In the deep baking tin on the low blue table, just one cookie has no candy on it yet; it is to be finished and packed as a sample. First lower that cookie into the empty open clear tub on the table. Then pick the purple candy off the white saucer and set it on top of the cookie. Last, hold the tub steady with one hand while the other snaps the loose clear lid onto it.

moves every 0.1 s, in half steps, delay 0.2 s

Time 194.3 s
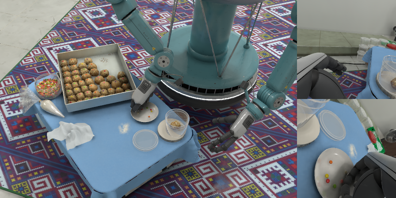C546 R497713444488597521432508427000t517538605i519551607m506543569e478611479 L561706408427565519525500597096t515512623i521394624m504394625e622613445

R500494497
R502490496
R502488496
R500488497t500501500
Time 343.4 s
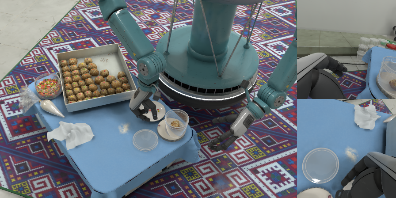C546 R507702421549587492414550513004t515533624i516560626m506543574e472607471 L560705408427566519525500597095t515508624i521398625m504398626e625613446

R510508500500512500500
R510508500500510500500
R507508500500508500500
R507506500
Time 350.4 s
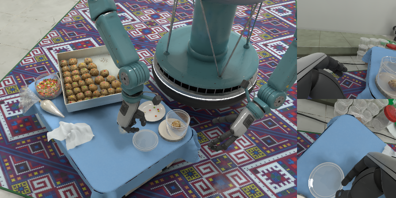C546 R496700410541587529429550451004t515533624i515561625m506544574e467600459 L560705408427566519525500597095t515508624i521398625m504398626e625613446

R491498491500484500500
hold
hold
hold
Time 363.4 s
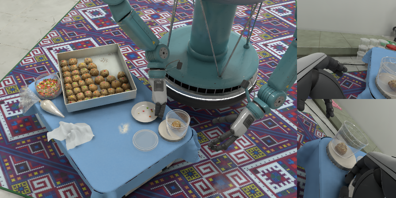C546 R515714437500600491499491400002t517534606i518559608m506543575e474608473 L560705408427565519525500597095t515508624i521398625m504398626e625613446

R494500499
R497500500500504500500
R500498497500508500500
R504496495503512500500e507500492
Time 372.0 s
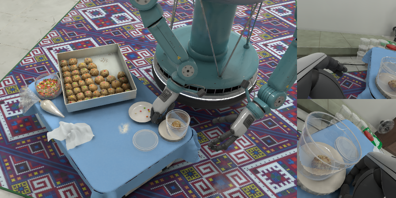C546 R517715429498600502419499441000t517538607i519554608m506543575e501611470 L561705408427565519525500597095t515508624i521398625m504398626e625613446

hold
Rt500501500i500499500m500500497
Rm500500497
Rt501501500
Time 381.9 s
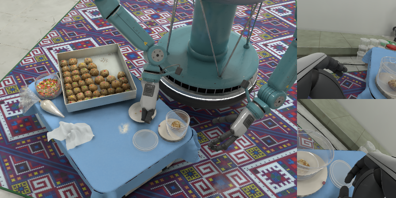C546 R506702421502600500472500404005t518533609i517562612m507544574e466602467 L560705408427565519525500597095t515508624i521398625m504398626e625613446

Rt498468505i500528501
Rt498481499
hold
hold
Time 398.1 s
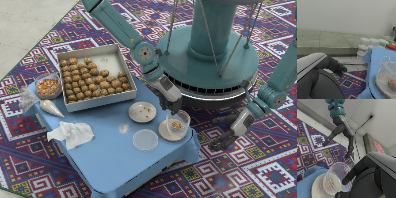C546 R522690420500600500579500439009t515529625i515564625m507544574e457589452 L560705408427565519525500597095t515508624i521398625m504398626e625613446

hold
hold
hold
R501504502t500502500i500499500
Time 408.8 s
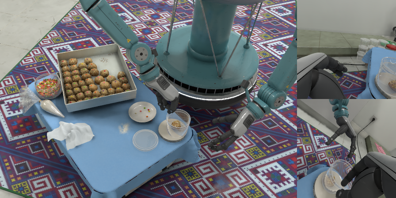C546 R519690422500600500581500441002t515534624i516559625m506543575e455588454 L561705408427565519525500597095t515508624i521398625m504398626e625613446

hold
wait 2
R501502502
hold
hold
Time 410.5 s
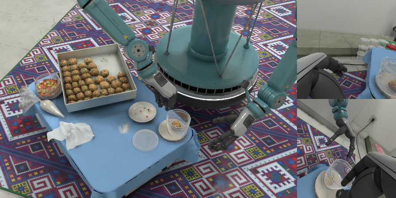C546 R517687423500600500581500441002t515534624i516559625m506543575e452586454 L561705408427565519525500597095t515508624i521398625m504398626e625613446

R474498512
R472502513
R474504512
R478504511
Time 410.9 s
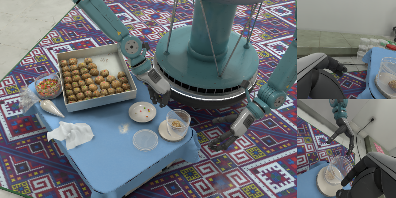C546 R511686425500600500581500441002t515534624i516559625m506543575e448584458 L561705408427565519525500597095t515508624i521398625m504398626e625613446

R481502509
R489502505
R494502502
hold
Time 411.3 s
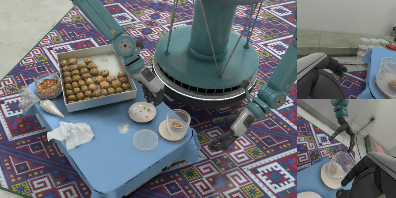C546 R508687427500600500581500441002t515534624i516559625m506543575e446584460 L560705408427565519525500597095t515508624i521398625m504398626e625613446

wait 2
Rt500499501i499502501
Rt500489503i499514503
Rt500473503i499530502
Rt500461499i499539498
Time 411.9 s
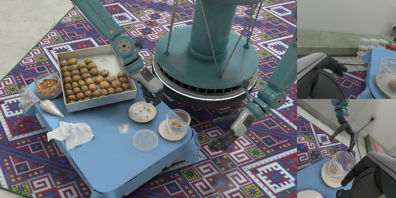C546 R507687427500600500581500441006t515532625i515563626m506543575e446584461 L560705408427565519525500597095t515508624i521398625m504398626e625613446

Rt500464496i500533496
hold
Ri501508498
hold
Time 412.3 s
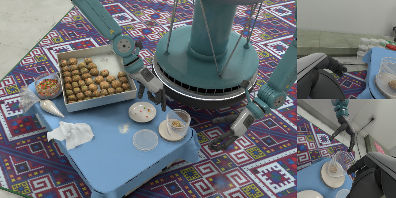C546 R507687427500600500581500441066t515492624i515603624m506543575e446584461 L560705408427565519525500597095t515508624i521398625m504398626e625613446

hold
Rt500510501i500495501
R501500502500504500500t500515501i500489502
R501500502500508500500t500515498i500489501
R501498502500510500500t500512492i500487497e501502504
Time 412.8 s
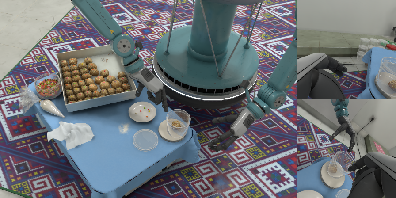C546 R507687427500600500581500441065t515493624i515603625m506543575e446584461 L560705408427565519525500597095t515508624i521398625m504398626e625613446

R504498502500512500500t501513484i500488491e499504506
R505500504500514500500t501510485i500487484
R504500505500518500500t501510489i501489485
R505498504500520500500t501512495i501490490
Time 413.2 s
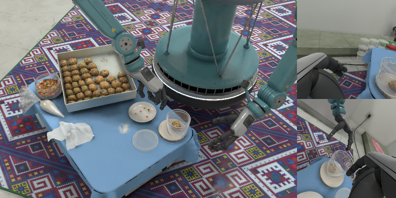C546 R508687427500600500575500434037t516512614i515585620m506543575e445585463 L560705408427565519525500597095t515508624i521398625m504398626e625613446

R506498505500522500500i501490497
R505500504500524500500t501511500i501490500
R506500505498526501500t501507500i502488500
R508500504498528501500i501490500
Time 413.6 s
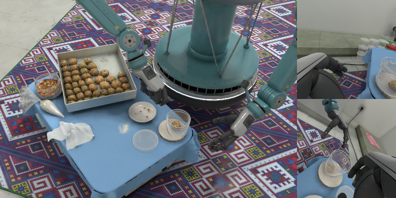C546 R509687428500600500565500424019t517524606i517571608m506543575e446588468 L561705408427565519525500597095t515508624i521398625m504398626e625613446

R506500505498530501500i501495500
R509502506500532500500t500505500i500497500
R510504507500532500500t500499499i501495498m500500499
R509504506498532501500t500498500i500498500m499500500e519520519
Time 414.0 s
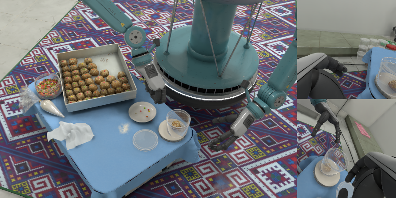C546 R510687429500600500547500412007t518530607i518561608m506543575e448593475 L561705408427565519525500597095t515508624i521398625m504398626e625613446

R508504507498532501500t500502500
R509506506498532501500t501506498i501496498m500500499
R510508507501532502500t500501500i500501500m501500500
R509510509501530502500t500501499i500499499
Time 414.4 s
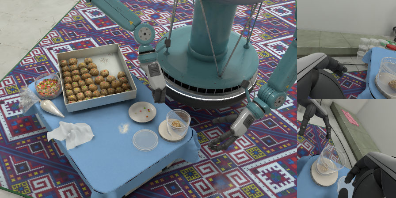C546 R512687430499600500525500403005t518531607i518559608m506543574e452598479 L561705408427565519525500597095t515508624i521398625m504398626e625613446

R510512507498526501500t499500501i499503501m500500501
R508514507498524501500
R509516506500522500500
R508520504501520502500
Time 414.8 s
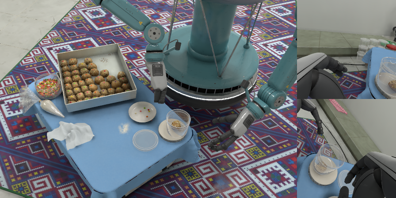C546 R514690432499600500504500400002t518534606i518559607m507543574e458602483 L560705408427565519525500597095t515508624i521398625m504398626e625613446

R505524504500520503500
R505528504498518501500e530516500
R502530503500514500500
R501532502500510500500
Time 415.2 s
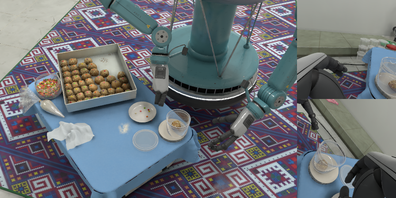C546 R515694433498600500489500401002t517534606i518560607m506543575e465606484 L560705408427565519525500597095t515508624i521398625m504398626e625613446

R501532502
R501532502
R500530500
R500528500
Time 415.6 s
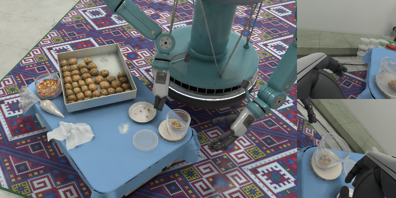C546 R516701433498600500483500402002t517534606i518560607m506543575e470608484 L560705408427565519525500597095t515508624i521398625m504398626e625613446

R500522500
R500518500
R500514500
R500508500
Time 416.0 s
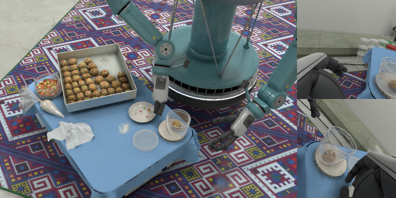C546 R516706433498600500483500401002t517534606i518560607m506543575e473610483 L561705408427565519525500597095t515508624i521398625m504398626e625613446

R500504500
hold
hold
hold
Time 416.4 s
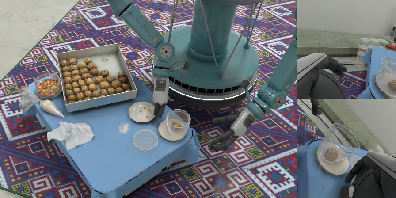C546 R516708433498600500483500402002t517534606i518560607m506543575e474610483 L561705408427565519525500597095t515508624i521398625m504398626e625613446

R500506497
R500512497
R502516499501502502500
R498518501
R500518500500500500500
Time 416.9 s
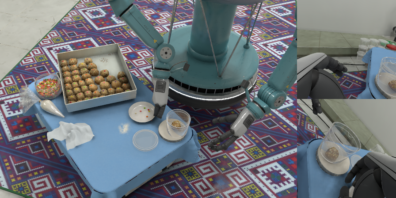C546 R516710433498600500483500401002t517534606i518560607m506543575e476611483 L560705408427565519525500597095t515508624i521398625m504398626e625613446

R500514500
R497508500
R493504500
R493502500
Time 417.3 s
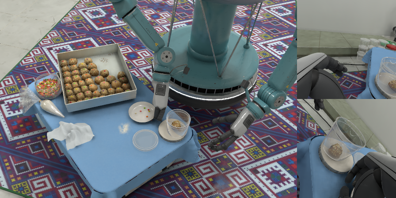C546 R516713433497600501482500402002t517534606i518560607m506543575e479611482 L560705408427565519525500597095t515508624i521398625m504398626e625613446

R491500501
R491500501
R491500501e494496495
R494500502e494498495
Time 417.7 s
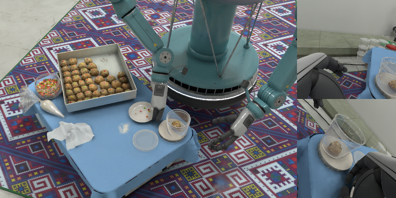C546 R514714433497600501482500402002t517534606i518560607m506543575e478611483 L560705408427565519525500597095t515508624i521398625m504398626e625613446

R493500500
R492500503
R491500501
R492500503
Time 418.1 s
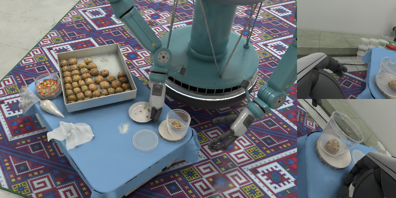C546 R512714434497600501482500402002t517534606i518560607m506543575e476611482 L560705408427565519525500597095t515508624i521398625m504398626e625613446

R492500503
R491500501
R491500501
R493500500
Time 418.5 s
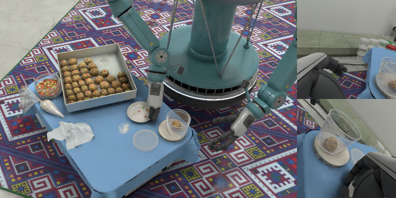C546 R511713434497600501482500402002t517534606i518560607m506543575e475610483 L561705408427565519525500597095t515508624i521398625m504398626e625613446

R494500499
R496500501
hold
R498500501
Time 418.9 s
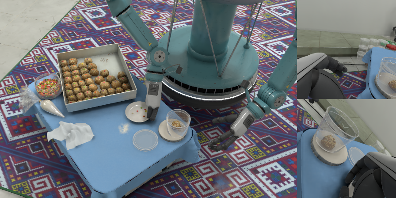C546 R509714434497600501482500402002t517534606i518560607m506543575e474610483 L561705408427565519525500597095t515508624i521398625m504398626e625613446

hold
hold
hold
hold
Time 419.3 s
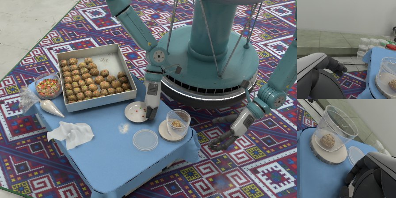C546 R509713434497600501482500402002t517534606i518560607m506543575e474610483 L560705408427565519525500597095t515508624i521398625m504398626e625613446

hold
hold
hold
hold
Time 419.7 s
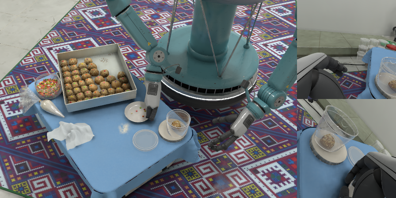C546 R509713434497600501482500402002t517534606i518560607m506543575e474610483 L560705408427565519525500597095t515508624i521398625m504398626e625613446

hold
hold
hold
hold
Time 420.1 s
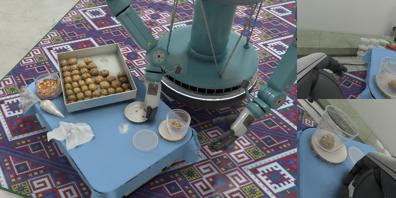C546 R509713434497600501482500402002t517534606i518560607m506543575e474610483 L560705408427565519525500597095t515508624i521398625m504398626e625613446

hold
hold
hold
hold
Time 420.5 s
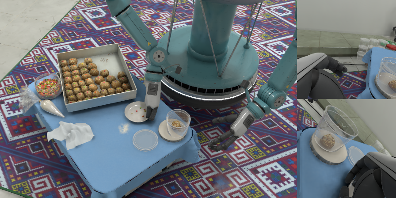C546 R509713434497600501482500402002t517534606i518560607m506543575e474610483 L560705408427565519525500597095t515508624i521398625m504398626e625613446

hold
hold
hold
hold
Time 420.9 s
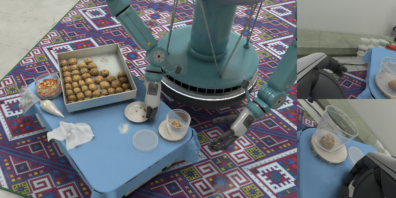C546 R509713434497600501482500402002t517534606i518560607m506543575e474610483 L560705408427565519525500597095t515508624i521398625m504398626e625613446

hold
hold
hold
hold
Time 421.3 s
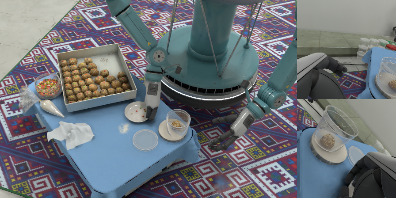C546 R509713434497600501482500402002t517534606i518560607m506543575e474610483 L560705408427565519525500597095t515508624i521398625m504398626e625613446

hold
hold
hold
hold
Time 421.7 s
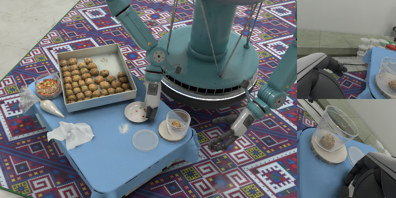C546 R509713434497600501482500402002t517534606i518560607m506543575e474610483 L560705408427565519525500597095t515508624i521398625m504398626e625613446

hold
hold
hold
hold
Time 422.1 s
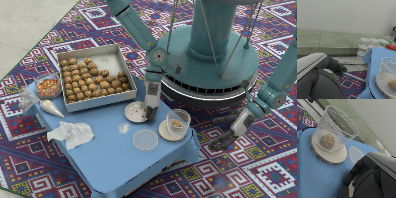C546 R509713434497600501482500402002t517534606i518560607m506543575e474610483 L560705408427565519525500597095t515508624i521398625m504398626e625613446

hold
hold
hold
hold
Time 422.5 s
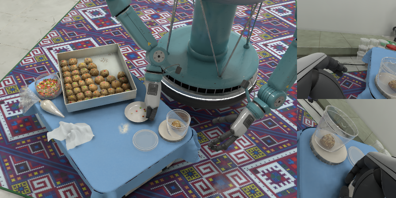C546 R509713434497600501482500402002t517534606i518560607m506543575e474610483 L560705408427565519525500597095t515508624i521398625m504398626e625613446

hold
hold
hold
hold
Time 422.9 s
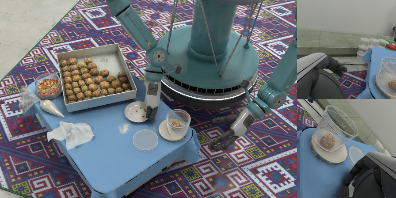C546 R509713434497600501482500402002t517534606i518560607m506543575e474610483 L560705408427565519525500597095t515508624i521398625m504398626e625613446

hold
hold
hold
hold
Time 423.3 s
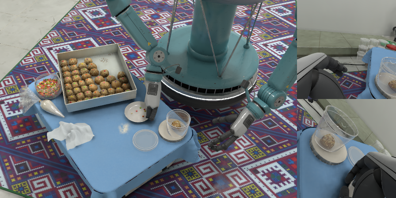C546 R509713434497600501482500402002t517534606i518560607m506543575e474610483 L560705408427565519525500597095t515508624i521398625m504398626e625613446

hold
R498502501
R496502501
R494500502
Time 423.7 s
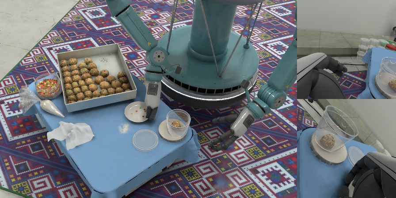C546 R509714434497600501482500402002t517534606i518560607m506543575e474610483 L560705408427565519525500597095t515508624i521398625m504398626e625613446

R491500501
R491500501
R491500501
R493500500
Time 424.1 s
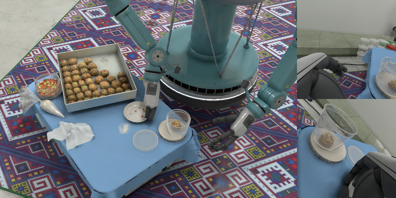C546 R508714435497600501482500402002t517534606i518560607m506543575e473610483 L560705408427565519525500597095t515508624i521398625m504398626e625613446

R494500502
R496500501
hold
R502498499500502500500
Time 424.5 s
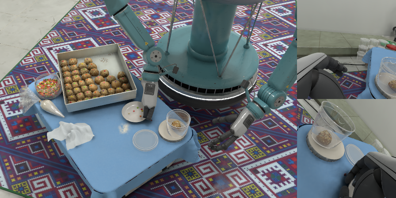C546 R506714435497600501482500402002t517534606i518560607m506543575e472609484 L560705408427565519525500597095t515508624i521398625m504398626e625613446

R504496499500504500500
R509494499500508500500
R510492497500510500500
R509490496500514500500
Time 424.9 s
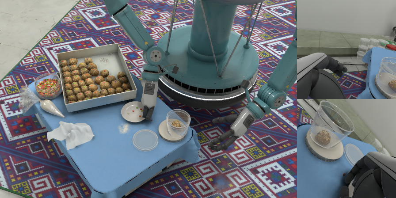C546 R506713435497600501480500402002t517534606i518560607m506543575e473610484 L560705408427565519525500597095t515508624i521398625m504398626e625613446

R507490492500518500500
R505494489500520500500
R502496489500520500500
R499498486498520501500e516504488
